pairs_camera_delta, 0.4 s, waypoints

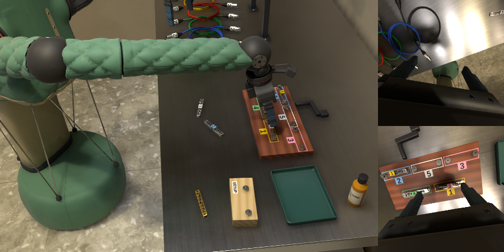R 232 -44 1214, 31 68 66, 8 68 -73, 93. L -28 -378 1418, 5 73 68, -52 60 -60, 110. Camera 882, -6 -73 -68

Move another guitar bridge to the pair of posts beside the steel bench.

R: position x=+2 y=+20 z=-13 rotation rx=-0.1 ry=+0.2 rz=+0.0 | L: position x=+0 y=-1 z=+0 rotation rx=+0.0 ry=+0.1 rz=+0.0
